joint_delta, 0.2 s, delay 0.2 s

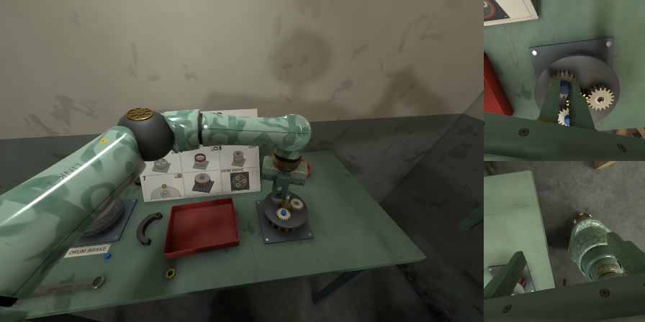R joints 128 85 -91 134 -122 139 -114, 319 -356 234, 0 -1 -100, -92 -38 1, 110. L joints 103 2 -98 77 127 -100 101, 501 -42 94, -1 0 -100, -6 -100 0, 13. Torso joints 279. Base. Camera 174 14 484, 76 13 -64, 17 -99 0

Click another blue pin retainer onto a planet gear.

R499500499499500499500500 L496499499498495503498487 B500500500
